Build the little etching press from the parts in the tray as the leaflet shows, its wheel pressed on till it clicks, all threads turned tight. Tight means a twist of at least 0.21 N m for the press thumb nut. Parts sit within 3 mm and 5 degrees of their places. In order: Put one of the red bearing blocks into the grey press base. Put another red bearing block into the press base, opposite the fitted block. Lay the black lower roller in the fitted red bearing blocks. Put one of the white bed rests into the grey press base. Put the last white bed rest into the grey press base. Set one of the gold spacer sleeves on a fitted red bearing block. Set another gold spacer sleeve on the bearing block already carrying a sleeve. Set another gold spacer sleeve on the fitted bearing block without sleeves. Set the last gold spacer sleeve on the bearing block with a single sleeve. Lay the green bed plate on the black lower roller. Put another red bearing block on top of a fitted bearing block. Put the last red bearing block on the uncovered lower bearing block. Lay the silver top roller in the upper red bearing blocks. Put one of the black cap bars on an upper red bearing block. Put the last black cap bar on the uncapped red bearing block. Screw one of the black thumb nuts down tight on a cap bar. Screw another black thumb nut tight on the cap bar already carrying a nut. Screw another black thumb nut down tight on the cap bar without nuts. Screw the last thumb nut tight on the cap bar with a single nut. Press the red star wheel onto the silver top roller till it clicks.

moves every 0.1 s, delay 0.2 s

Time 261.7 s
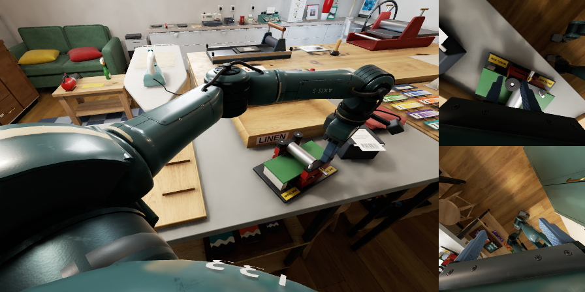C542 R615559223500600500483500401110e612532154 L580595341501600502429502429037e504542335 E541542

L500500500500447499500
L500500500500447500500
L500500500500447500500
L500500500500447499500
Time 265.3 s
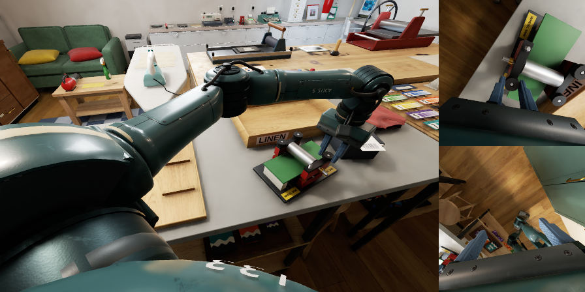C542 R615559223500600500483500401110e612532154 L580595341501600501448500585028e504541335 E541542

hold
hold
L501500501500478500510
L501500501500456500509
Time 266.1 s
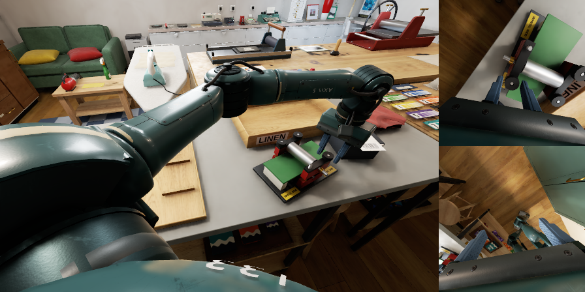C542 R615559223500600500483500401110e612532153 L580595341501600501430500571037e504541335 E541542

L500500500500447500500
L500500500500447500500
L500500500500447499500
L500500500500447499500
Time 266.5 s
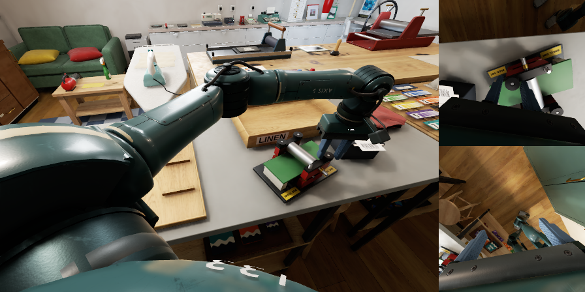C542 R615559223500600500483500401110e612532153 L580595341501600502400501500037e504541335 E541542

L500500500500447500500
L500500500500448500500
L500500500500448499500
L500500500500447499500
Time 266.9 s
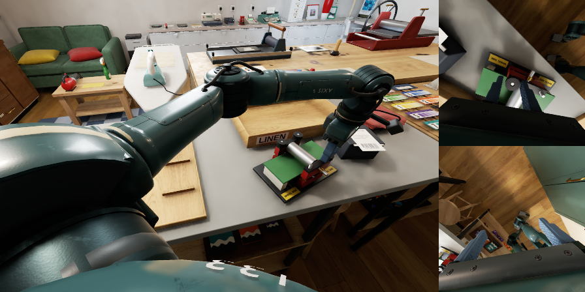C542 R615559223500600500483500401110e612532153 L580595341501600502429502429037e504542335 E541542

L500501500500447500500
L500501500500447500500
L500500500500447499500
L500499500500447499500
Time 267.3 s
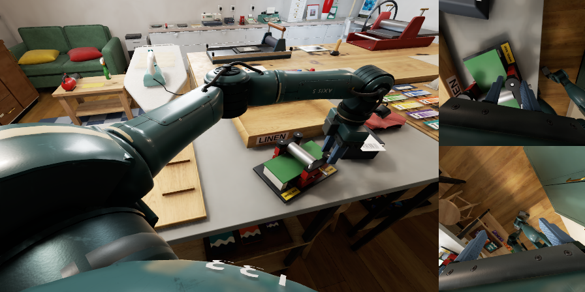C542 R615559223500600500483500401110e612532154 L580595341501600502500502400037e504542335 E541542

L500500500500447500500
L500500499500448500500
L500500499500448500500
L500500500500447499500
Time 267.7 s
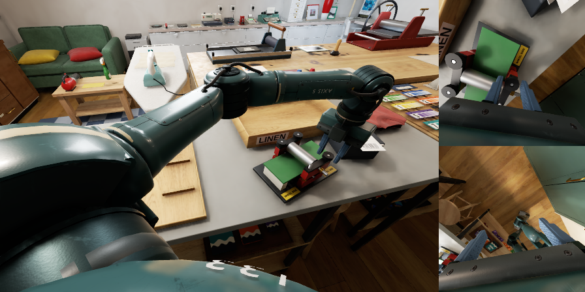C542 R615559223500600500483500401110e612532154 L580595341501600502571500429037e504542335 E541542

L500500500500447499500
L500500500500454500487
L500500500500490500500
L500500500500530500500
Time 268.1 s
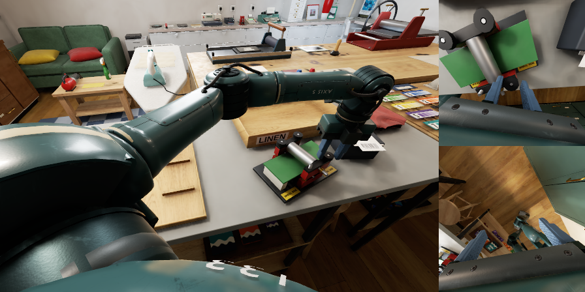C542 R615559223500600500483500401110e612532154 L580595341502600502600498499037e504543335 E541542

L501500501500550500500
L501500501500553500500
L501500501500554500493
L501500501500554500504
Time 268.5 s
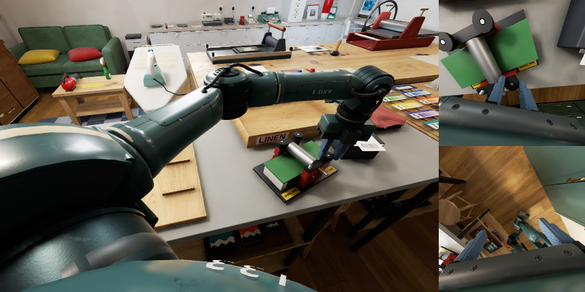C542 R615559223500600500483500401110e612532154 L580595341501600502597499477029e504543335 E541542

L501500501500554500500
L501500501500554500500
L501500501500553500500
L501500501501553500500
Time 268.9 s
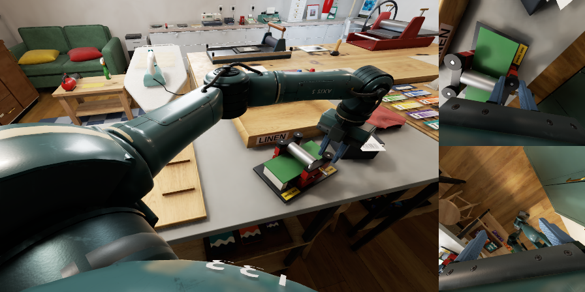C542 R615559223500600500483500401110e612532154 L580595341501600501553500415029e504542335 E541542

L501500501501554500500
L501500501501554500500
L501500501501553500500
L501500500501553500500
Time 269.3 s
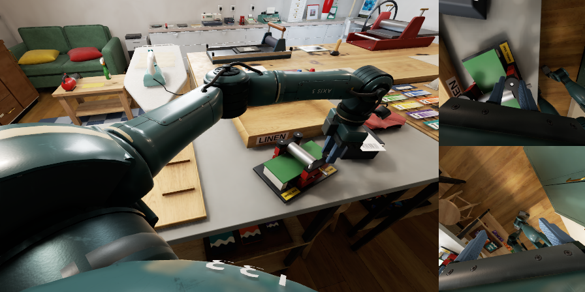C542 R615559223500600500483500401110e612532154 L580595341501600501477501403029e504542335 E541542

L501500500501554500500
L501500500500553500500
L501500500500553500500
L501500500500553500500
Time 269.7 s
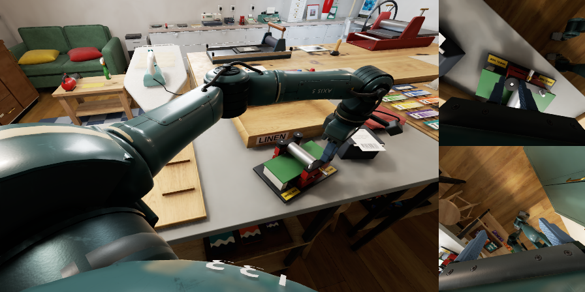C542 R615559223500600500483500401110e612532153 L580595341501600501415502448029e504542335 E541542

L501500500500553500500
L501500500500553500500
L501500500500553500500
L501500500501553500500
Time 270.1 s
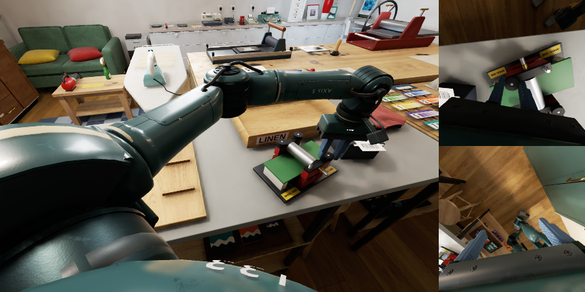C542 R615559223500600500483500401110e612532154 L580595341501600501403501523029e504542335 E541542

L501500500501553500500
L501500500501549501500
L501500500501531501500
L501500500500512500500
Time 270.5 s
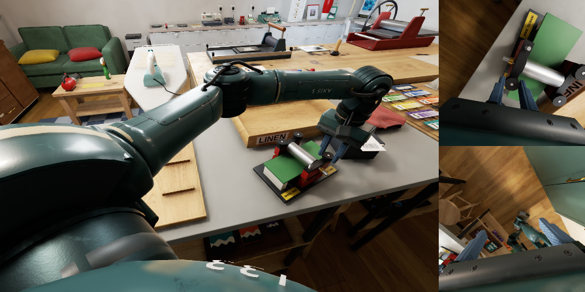C542 R615559223500600500483500401110e612532154 L580595341502600501448500585029e504542335 E541542

hold
hold
L501500500500478500510
L501500500500456500508
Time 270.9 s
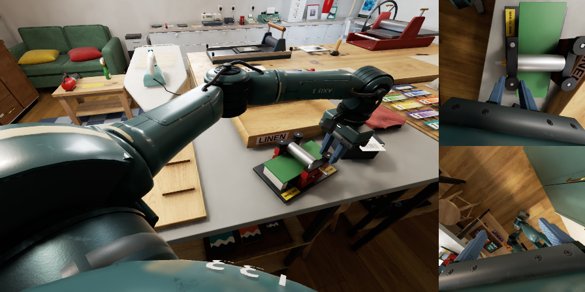C542 R615559223500600500483500401110e612532154 L580595341501600501474499596029e504541335 E541542

L500500500500447500500
L499500500500447499500
L500500501500447499500
L500500501500447500500
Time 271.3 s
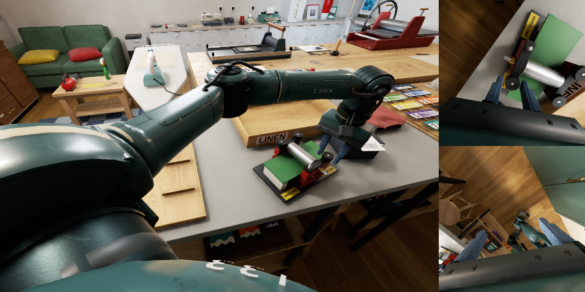C542 R615559223500600500483500401110e611532154 L580595341501600501430500571037e504541335 E541542

L500500500500447500500
L500500499500447500500
L500500500500447500500
L500500500500447500500
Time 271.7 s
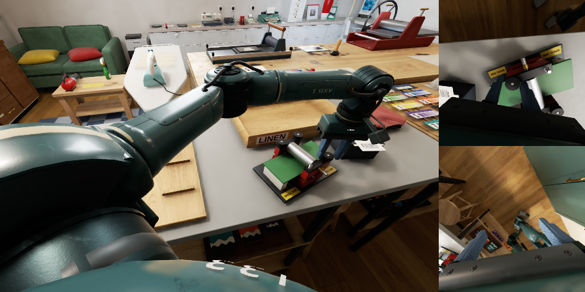C542 R615559223500600500483500401110e611532154 L580595341501600502400501501037e504542335 E541542

L500500500500447499500
L500500500500447499500
L500500500500447500500
L500500500500447500500
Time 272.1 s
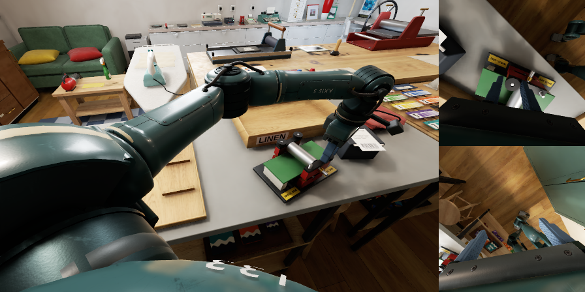C542 R615559223500600500483500401110e612532154 L580595341501600501429502430037e504542335 E541542

L500500500500447499500
L500500500500447499500
L500500500500447500500
L500500500500448500500
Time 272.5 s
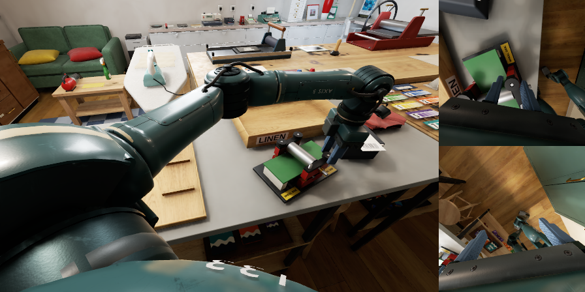C542 R615559223500600500483500401110e611532154 L580595341501600501500501400037e504542335 E541542

L500500500500448500500
L500500500500447500500
L500500500500447500500
L500500500500447499500
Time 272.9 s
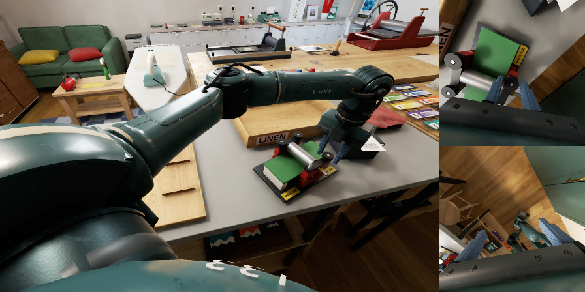C542 R615559223500600500483500401110e612532154 L580595341501600502570500429037e504542335 E541542

L500500500500447499500
L500500500500447500500
L500500500500447500500
L500500500500448500500
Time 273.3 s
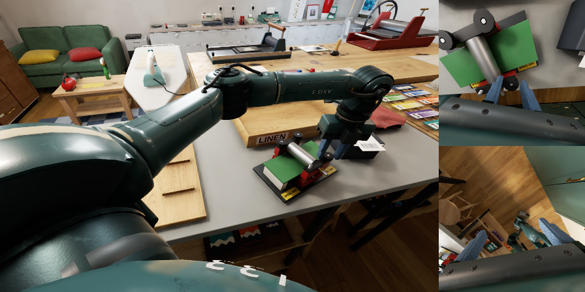C542 R615559223500600500483500401110e612532154 L580595341502600502600498500037e504543335 E541542

L499500500500448500500
L500500500500450500500
L500500500500469500500
L500500500500489500500
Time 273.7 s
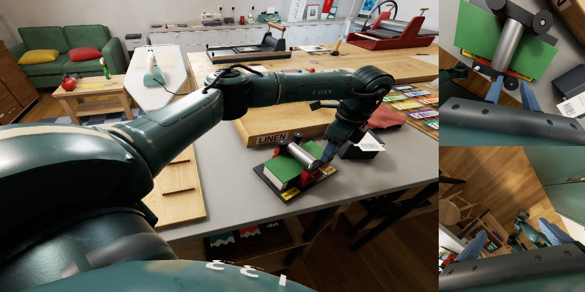C542 R615559223500600500483500401110e612532154 L580595341501600502571498570037e504543335 E541542

hold
hold
L500500500500500500483
hold
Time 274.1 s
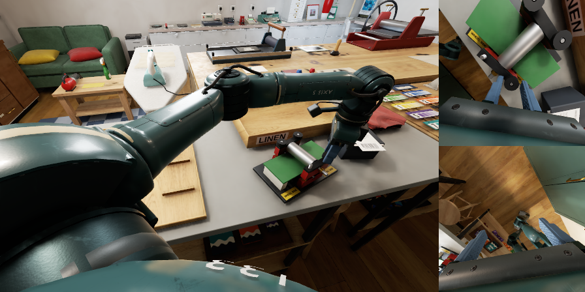C542 R615559223500600500483500401110e612532154 L580595341501600502549498587037e504543335 E541542

hold
hold
L500500501500503499500
L500500501500519500500
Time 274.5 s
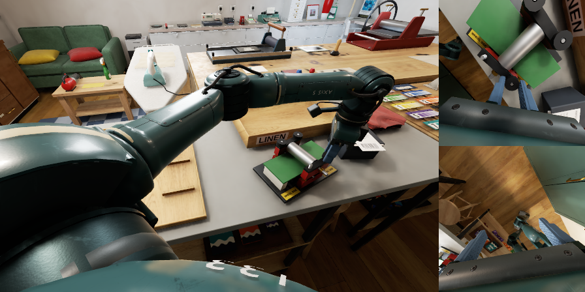C542 R615559223500600500483500401110e612532154 L580595341501600501549498587029e504543335 E541542

L500500501500536500500
L500500501500545500500
L500500501500547500500
L500500501500547500500
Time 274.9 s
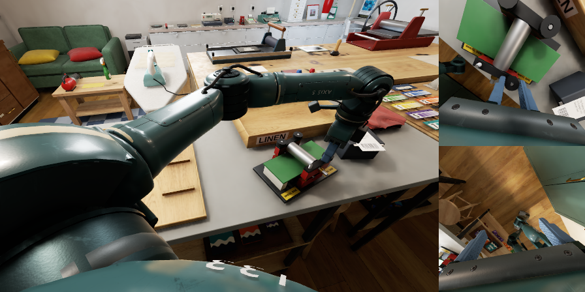C542 R615559223500600500483500401110e612532154 L580595341501600501576498565029e504543335 E541542

L501500501500546500500
L501500501500547500500
L501500501500547500500
L501500501501547500500
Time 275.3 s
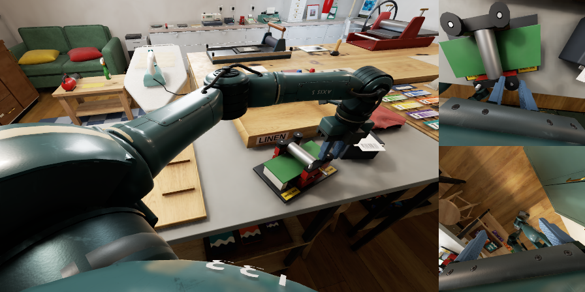C542 R615559223500600500483500401110e612532154 L580595341502600501600498502029e504543335 E541542

L501500501501547500500
L501500501501546501500
L501500501501546501500
L501500501501547500500
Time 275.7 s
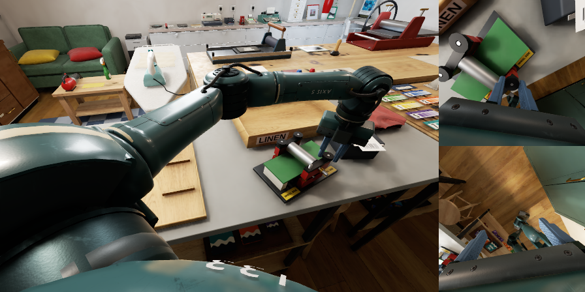C542 R615559223500600500483500401110e612532154 L580595341502600501578499438029e504543335 E541542

L501500501501547500500
L501500501501547500500
L501500501501547500500
L501500501501547500500
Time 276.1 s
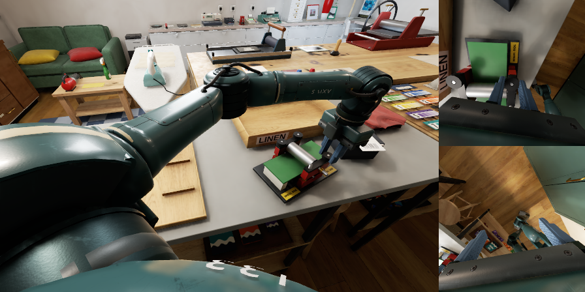C542 R615559223500600500483500401110e612532154 L580595341501600501521500402029e504542335 E541542

L501500501501547500500
L501500501501547500500
L501500500501546500500
L501500500501547500500
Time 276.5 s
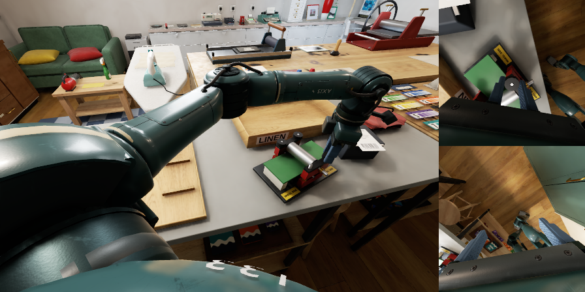C542 R615559223500600500483500401110e612532154 L580595341501600501454501411029e504542335 E541542

L501500500501547500500
L501500500501546500500
L501500500501544500500
L501500500501534500500
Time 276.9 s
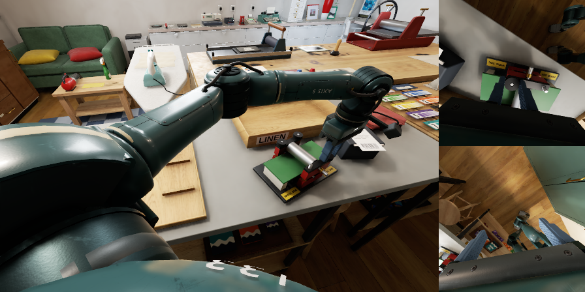C542 R615559223500600500483500401110e612532154 L580595341501600501408501460029e504542335 E541542

L501499500500523500500
L500500500500494500500
hold
hold
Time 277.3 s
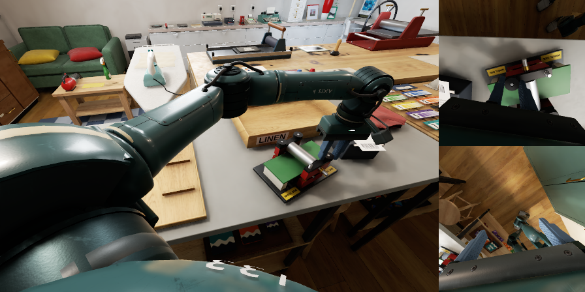C542 R615559223500600500483500401110e612532154 L580595341501600501400501500029e504542335 E541542

hold
hold
L500500500500507500500
L500500500500513500500
L500500500500511500500
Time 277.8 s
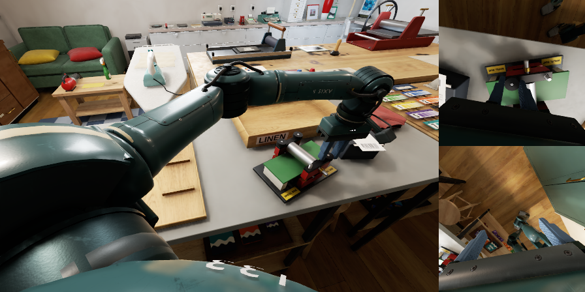C542 R615559223500600500483500401110e612532154 L580595341501600502401501489029e504542335 E541542

hold
hold
L500500500500502500510
hold
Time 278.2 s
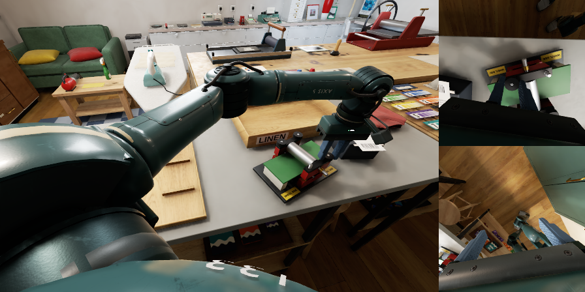C542 R615559223500600500483500401110e612532154 L580595341501600501400501501029e504542335 E541542

hold
hold
L500497500
L500484500
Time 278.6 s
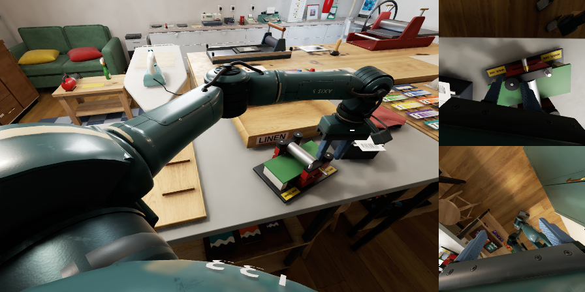C542 R615559223500600500483500401110e612532154 L580595341501600502400501502039e504542335 E541542

L496470501500499500495
L479469505500495500500
L460477511499491500500
L447487516499488500500
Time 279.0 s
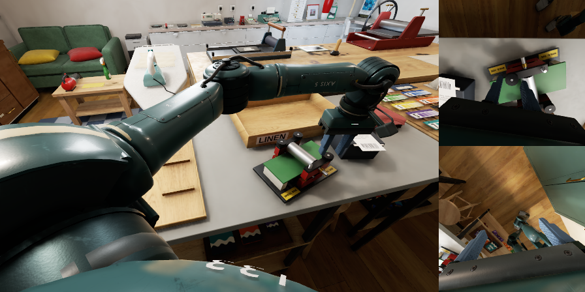C542 R615559223500600500483500401110e611532154 L579589341501600502400501502034e503538335 E541542

L442495518499486501500
L440500518499486501500
L440501517499486501500
L439501517499486501500
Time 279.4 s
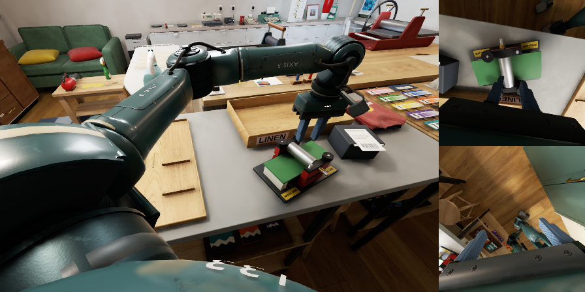C542 R615559223500600500483500401110e612532153 L559582347501600501401501486034e483536344 E541542

L440502517499487501500
L440505517500487501500
L440507517500486501500
L440508517500486500500
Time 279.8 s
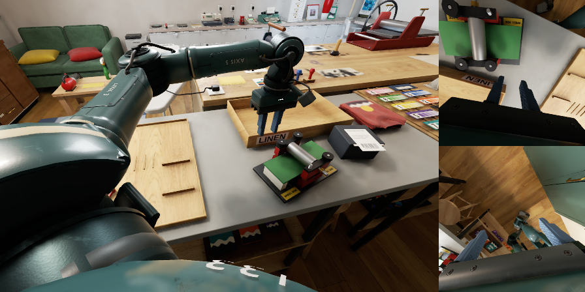C542 R615559223500600500483500401110e612532153 L533583355500600500406500466034e458538348 E541542

L441508517500486500500
L441508517500486501500
L441508517500487501500
L441508517500487501500
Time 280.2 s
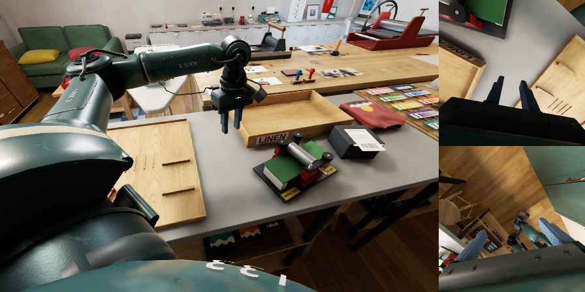C542 R615559223500600500483500401110e612532153 L508586363501600500415501447034e434540344 E541542

L440509517500486501500
L440509517500486500500
L441508516500487500500
L441508516500487501500
